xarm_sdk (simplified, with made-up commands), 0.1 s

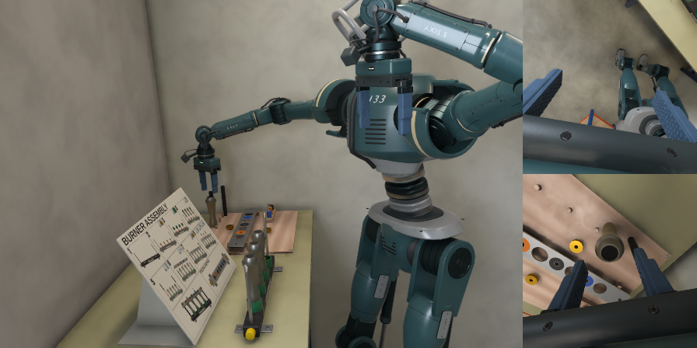R 385 -640 154, 1 0 -100, 35 -94 1, 58. L 289 308 475, 1 0 -100, 0 -100 0, 110. Base. Camera 842 1045 615, -36 -90 -24, -92 39 -8
right.set_servo_cartesian([384.8, -640.5, 154.1, 179.7, -0.3, 20.5])
right.set_gripper_position(445)
left.set_servo_cartesian([289.5, 308.1, 474.8, -179.8, -0.3, 0.1])
left.set_gripper_position(850)
base.move(0.0, 0.0, 0.0)

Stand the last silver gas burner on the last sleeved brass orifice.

right.set_servo_cartesian([386.0, -640.2, 135.1, 180.0, 0.1, 20.5])
left.set_servo_cartesian([289.7, 307.9, 474.9, -179.8, -0.3, 0.1])
